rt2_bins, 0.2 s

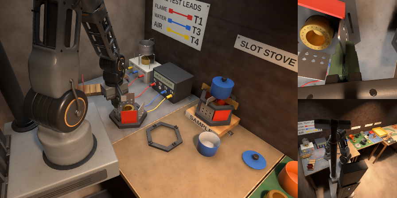R 262 179 955, 0 -1 -100, -98 -19 0, 1. Base. Camera 88 -449 1485, 36 70 -62, 90 -43 4

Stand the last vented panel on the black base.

0 123 127 129 129 129 129 255 128 128 128
